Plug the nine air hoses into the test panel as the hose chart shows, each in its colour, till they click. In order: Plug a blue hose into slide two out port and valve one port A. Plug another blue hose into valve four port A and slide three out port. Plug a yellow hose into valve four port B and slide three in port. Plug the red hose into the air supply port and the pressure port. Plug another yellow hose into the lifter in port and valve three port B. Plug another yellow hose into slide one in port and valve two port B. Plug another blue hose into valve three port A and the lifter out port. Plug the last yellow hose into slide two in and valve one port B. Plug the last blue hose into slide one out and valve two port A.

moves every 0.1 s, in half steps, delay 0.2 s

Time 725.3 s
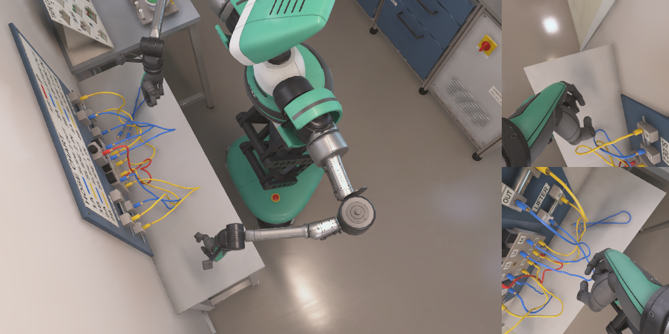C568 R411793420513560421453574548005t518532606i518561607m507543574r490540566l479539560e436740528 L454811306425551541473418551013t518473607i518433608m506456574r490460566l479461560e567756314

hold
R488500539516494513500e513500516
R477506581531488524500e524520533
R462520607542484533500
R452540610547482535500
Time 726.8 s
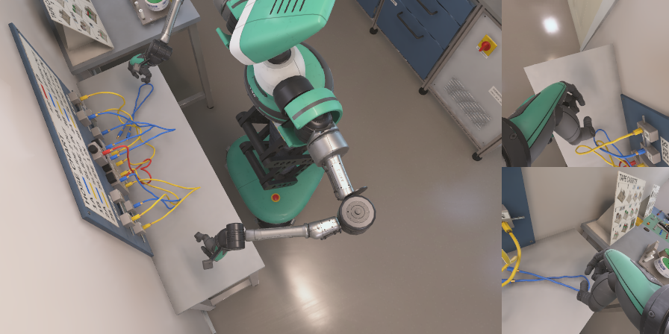C568 R387825467486597478418501557005t518532606i518561607m507543574r490540566l479539560e445756539 L454811306425551541473418551013t518473607i518433608m506456574r490460566l479461560e567755314

R494580492
R498564494
R498536496
hold
hold
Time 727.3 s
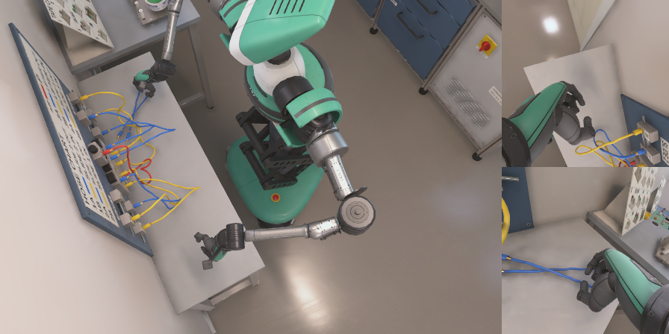C568 R386845465485597479418499557005t518532606i518561607m507543574r490540566l479539560e438758532 L454811306425551541473418551013t518473607i518433608m506456574r490460566l479461560e567755314

hold
hold
R489522500499494498500
R480542498499488498500
R481550497
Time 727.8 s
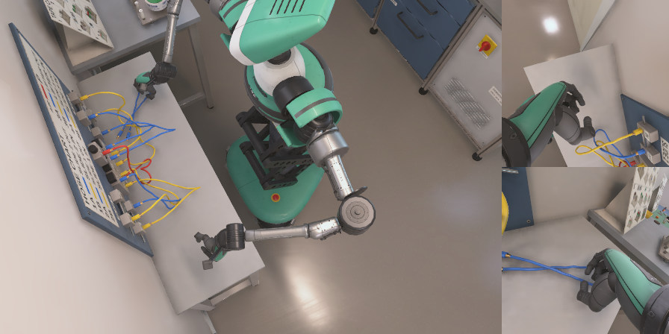C568 R385846465485596478417500556005t518532606i518561607m507543574r490540566l479539560e437759531 L454811306425551542473418551013t518473607i518433608m506456574r490460566l479461560e567755314

R492540497500496500500
R498522501
R503508501
hold
Ri499500501
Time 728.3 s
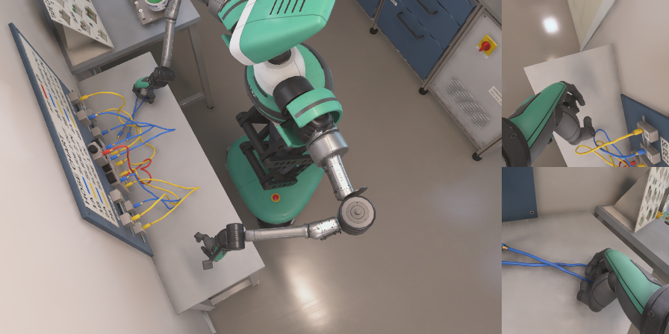C568 R383854465486596478415499552005t518532606i518562607m507543574r490540566l479539560e435760528 L455810306425551542473418551013t518473607i518433608m506456574r490460566l479461560e567755314

hold
Rt500505500i500496500
hold
Ri501495500
Ri500501500
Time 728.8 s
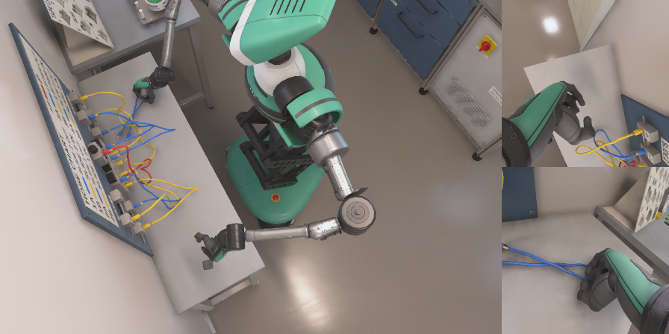C568 R383854465485596478415499552001t518537606i518561608m507543574r490540566l479539560e435760528 L454811306425551542473418551013t518473607i518433608m506456574r490460566l479461560e567755314

Ri500501500
hold
Rt500501500
Rt500502500
hold
hold
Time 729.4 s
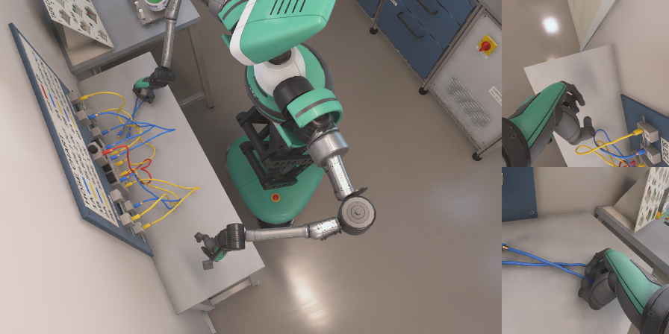C568 R383854465485596478415499553000t518538606i518562608m507544574r490540566l479539560e435760528 L454811306425551542473418551013t518473607i518433608m506456574r490460566l479461560e567755314

hold
Rt500502500
hold
Rt500502500
Rt500502500
Rt500502500
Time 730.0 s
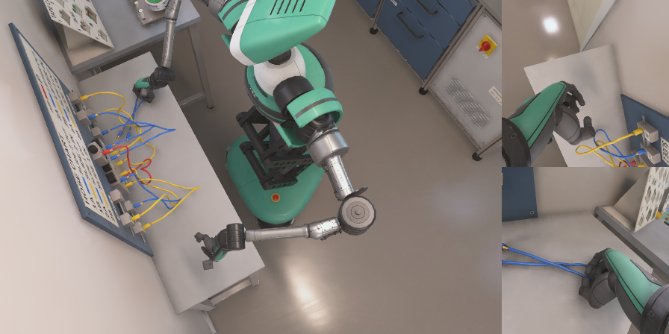C568 R383854465485596478415499553000t518541606i518562608m507543574r490540566l479539560e435760528 L454811306425551542473418551013t518473607i518433608m506456574r490460566l479461560e567755314

Rt500502500
Rt500503500
hold
Rt500503500
Rt500501500
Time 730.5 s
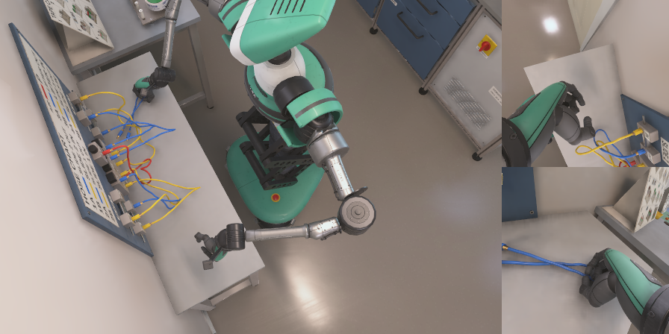C568 R383854465485596478415499552000t518544606i518562608m507544574r490540566l479539560e435760528 L454811306425551542473418551013t518473607i518433608m506456574r490460566l479461560e567755314

Rt501507495i501492496m500500499r500500499l500500499
Rt502514489i503484491m500500497r500500497l500500497
Rt503520484i504479487l501500497
Rm500500497r500500497
Rm500500497r500500497l501501497
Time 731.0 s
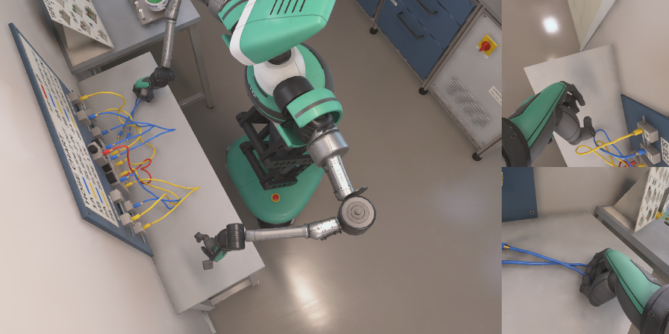C568 R383854465485596478415499552000t518546605i518561607m507544571r490540563l479539557e435760528 L454811306425551542473418551013t518473607i518433608m506456574r490460566l479461560e567755314

Rm500500497
Rm500500497r500500497l500500498
Rm500500497r500501497l500500498
Rm500500497l500500498
Rm500500497r500501498l500501498
Rr500501498
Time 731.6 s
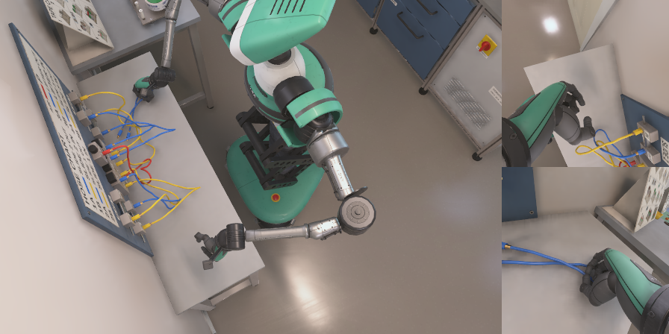C568 R383854465485596478415499553000t518546605i519561607m507544566r490540559l479540553e435760528 L454811306425551542473418551013t518473607i518433608m506456574r490460566l479461560e567755314

Rm500501498l500501499
Rr500501499l500501499
Rr499501499
R502500499 L498498505502498499500
R503468492r500501499 L493490529512494493500
R506430482497502497500 L484482561523490488500
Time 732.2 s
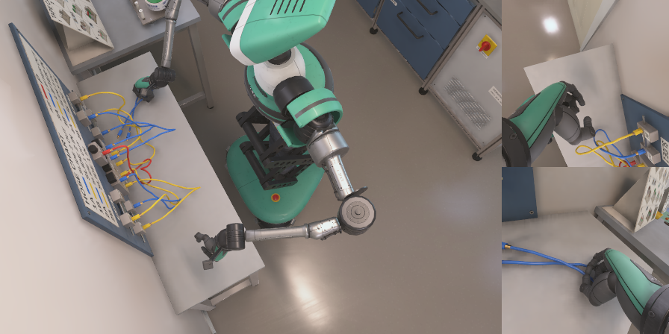C568 R383854465486597478415499552000t518546605i519561607m507545563r490542556l478541551e435760528 L454810306424551541472418550013t518473607i518433608m506456574r490460566l479461560e567755314

R511412463493504494500t503519485 L475470591535486481500
R522420448490506491500 L471466609542484476500
R525428435487508490500 L469462619548482474500
R525430434487508488500 L470464621549482473500
R522422439484510487500 L470462621549482473500
